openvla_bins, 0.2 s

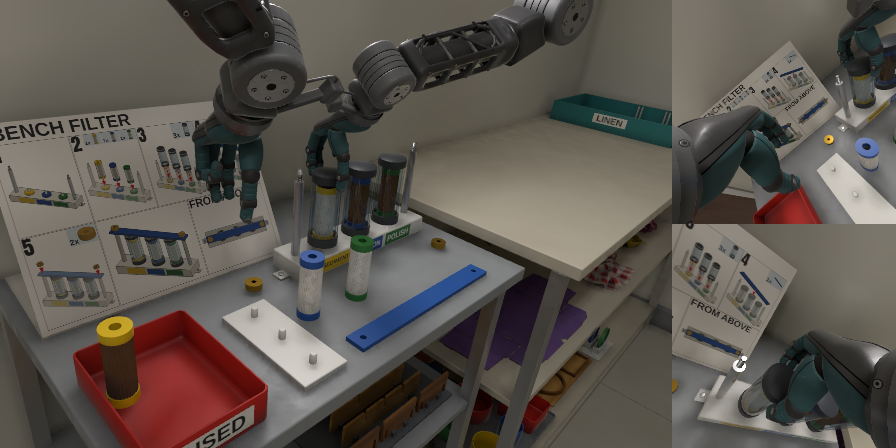R -14 -85 896, -9 89 45, -52 -43 74, 65, tips 15 6 124, 24 86 126, 6 85 125, -10 40 62. L -131 -30 653, -8 89 44, 57 41 -72, 54, tips 15 -13 125, 24 -81 126, 6 -81 126, -10 -40 66. Base. Camera 487, 9 -90 -44

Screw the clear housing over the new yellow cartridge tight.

128 128 128 136 53 90 170 128 128 129 128 128 128 128 128 128 128 128 129 128 128 128 128 128 128 143 128 128 128 128 128 128 128 128 128 128 128 128 128 128 128
